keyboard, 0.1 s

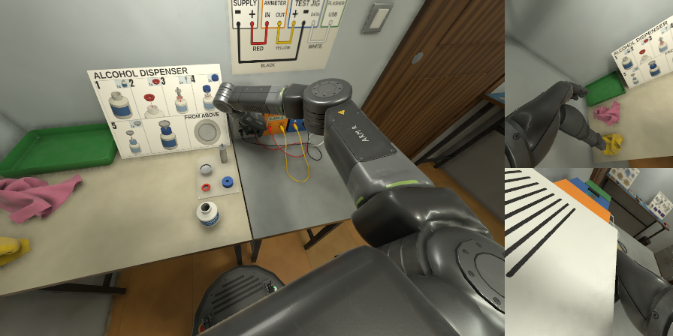R 25 479 554, -1 100 10, 99 0 17, 0, tips 18 36 105, 19 56 107, 7 45 63, -10 43 55, -22 42 51. L -524 33 162, 0 100 0, 40 0 -92, 96, tips 15 12 123, 21 -106 124, 4 -106 125, -13 -107 122, -28 -104 102. Base. Head -24 48. Camera 513, 3 79 62, 100 -3 0

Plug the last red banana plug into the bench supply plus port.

R> w2
